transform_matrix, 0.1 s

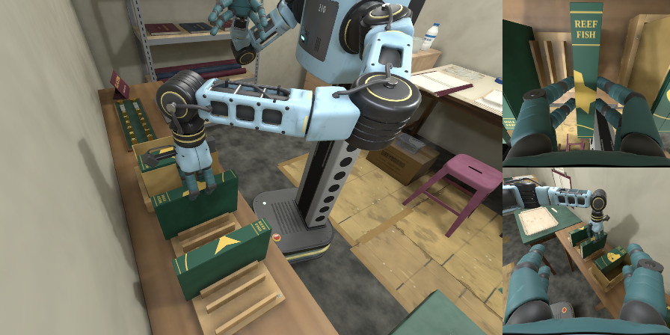R 364 56 422, 27 86 -43, 95 -30 1, 112, tips 19 -66 131, 19 66 131, -19 66 131, -19 -66 131. L 513 350 159, 0 0 -100, 29 -96 0, 23, tips 19 19 130, 19 -21 131, -19 -21 131, -19 19 130. Base. Camera 498 721 556, -21 -71 -68, -97 23 6
right matrix: 0.120 0.954 0.274 0.364 0.411 -0.299 0.861 0.056 0.903 0.009 -0.429 0.422; gripper: 0.112; thumb: 0.019 -0.066 0.131; index: 0.019 0.066 0.131; middle: -0.019 0.066 0.131; ring: -0.019 -0.066 0.131
left matrix: 0.957 0.291 0.000 0.513 0.291 -0.957 0.001 0.350 0.001 -0.001 -1.000 0.159; gripper: 0.023; thumb: 0.019 0.019 0.130; index: 0.019 -0.021 0.131; middle: -0.019 -0.021 0.131; ring: -0.019 0.019 0.130
base: 0.000 0.000 0.000

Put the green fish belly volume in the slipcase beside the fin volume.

right matrix: 0.120 0.954 0.274 0.363 0.413 -0.299 0.860 0.055 0.903 0.010 -0.430 0.422
left matrix: 0.957 0.291 0.002 0.512 0.291 -0.957 0.001 0.349 0.002 0.000 -1.000 0.216; gripper: 0.009; thumb: 0.019 -0.002 0.121; index: 0.019 0.013 0.113; middle: -0.019 0.013 0.114; ring: -0.019 -0.013 0.113
